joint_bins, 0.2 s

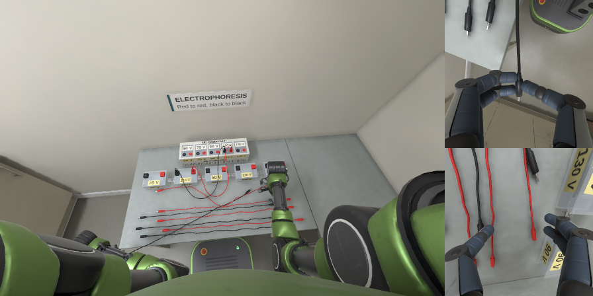R joints 10 -6 92 -11 -112 -25, 391 -286 868, 20 5 -98, 96 21 20, 84, tips 0 -51 145, 12 50 147, -12 50 147. L joints 69 -16 105 -28 -109 -56, 134 461 892, 9 3 -100, -95 -29 -10, 6, tips 0 12 127, 12 -10 131, -12 -11 131. Torso joints 797. Base. Camera 102 -6 1790, 55 -5 -84, -9 -100 0

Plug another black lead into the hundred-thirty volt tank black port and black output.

141 130 127 127 129 122 170 128 128 128 128 128 128 128 128 128 128 128 128 128 128 128 0 128 128 128 128 128 128 128 128 128 128 128 128 128
